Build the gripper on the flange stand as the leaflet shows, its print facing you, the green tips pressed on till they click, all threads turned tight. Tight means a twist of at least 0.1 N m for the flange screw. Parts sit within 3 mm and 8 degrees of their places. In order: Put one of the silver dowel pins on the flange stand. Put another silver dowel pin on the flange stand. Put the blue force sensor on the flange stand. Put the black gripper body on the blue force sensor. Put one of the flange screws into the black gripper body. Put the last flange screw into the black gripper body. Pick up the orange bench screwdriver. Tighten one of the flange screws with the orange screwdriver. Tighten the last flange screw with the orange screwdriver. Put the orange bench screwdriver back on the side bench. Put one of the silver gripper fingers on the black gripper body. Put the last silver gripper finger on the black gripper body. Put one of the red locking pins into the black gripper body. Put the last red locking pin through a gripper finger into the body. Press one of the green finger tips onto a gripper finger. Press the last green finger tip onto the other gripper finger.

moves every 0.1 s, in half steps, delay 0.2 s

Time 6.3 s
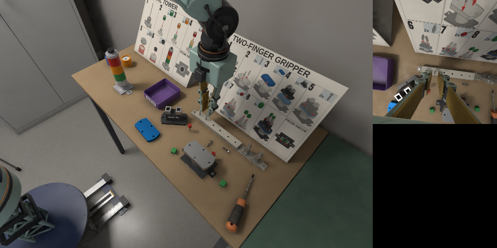C554 R522649379500600500570500429020e438486351

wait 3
R498504499
R498512499
R500522500
R500530500
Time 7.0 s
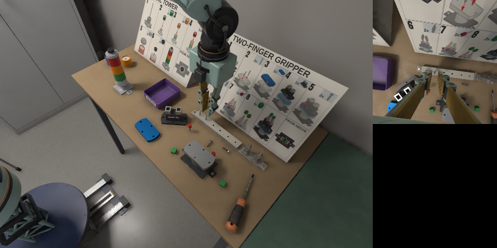C554 R522649379500600500570500429020e438486351

R500532500
R500528500
R500520500
R498512499
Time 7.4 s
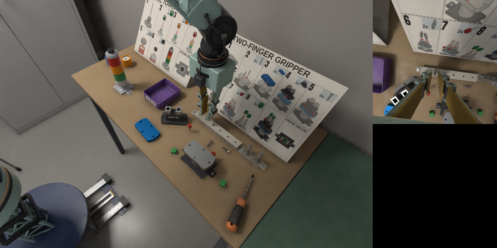C554 R522655379500600500570500429020e440490352

hold
hold
R500500500
R500502500500500500479
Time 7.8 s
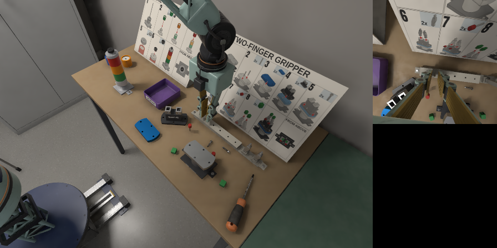C554 R522657379500600500570500429020e441491352

hold
hold
hold
hold
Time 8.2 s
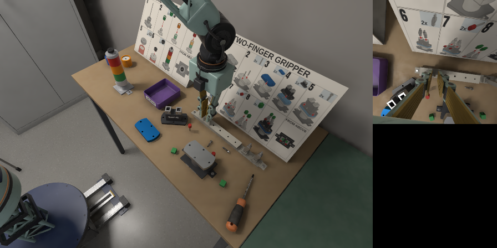C554 R522658379500600500570500429012e441491352

hold
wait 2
R500484500
R501466498
R499438487
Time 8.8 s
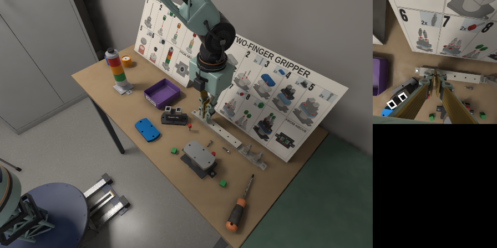C554 R522658379500600500570500429004e441491352

R496422468
R492422438
R490436411502500501500
R489458389
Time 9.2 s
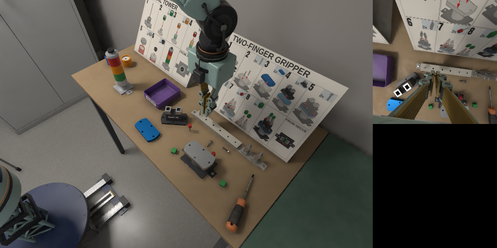C554 R521647376501600500570499429004e436484349

R487476379
R487498383
R488512397497500503500
R491520424
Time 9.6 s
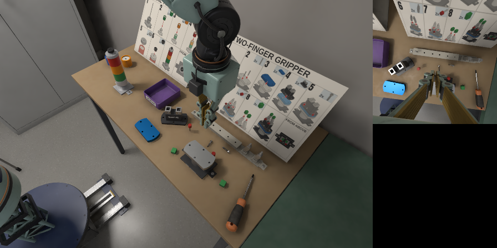C554 R519637352501600502570500429004e432473335

R495524452495500502500
R498522480
R500514496
hold
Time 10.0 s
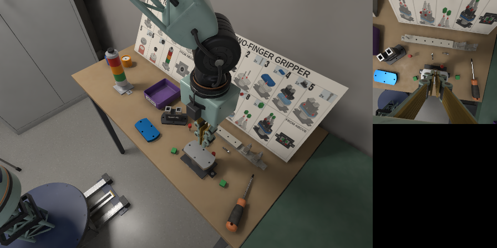C554 R517640338500600502570501429004e433473325

hold
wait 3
R500502500
R500506500
R500510500
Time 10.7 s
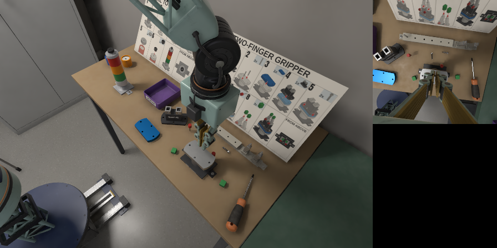C554 R517642337500600500570500429004e434474326

R500512500
R500512500
R500512500
R500500500
